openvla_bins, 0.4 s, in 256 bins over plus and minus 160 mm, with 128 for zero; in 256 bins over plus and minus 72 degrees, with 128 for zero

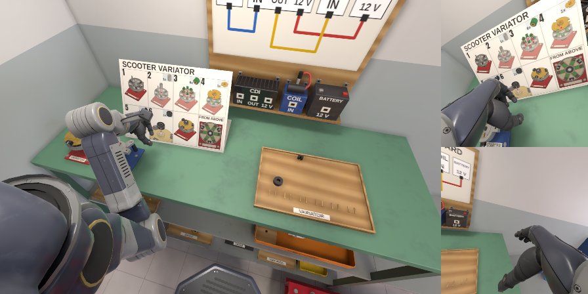R 484 111 284, 1 16 99, 69 -72 11, 96, tips 15 -12 123, 21 106 124, 4 106 125, -13 107 122, -28 104 102. L -234 -32 649, 18 57 80, 9 80 -59, 15, tips 15 -26 125, 15 -68 126, 7 -43 74, -10 -41 66, -21 -40 59. Base. Head 18 52. Camera 1422, 0 -62 -78

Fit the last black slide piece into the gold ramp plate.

128 128 128 128 128 128 255 128 128 128 128 128 128 128 128 128 128 128 128 128 128 128 185 132 129 128 139 154 41 128 128 128 128 128 128 128 128 128 128 128 128 128 128 128 128 128 128 128 128
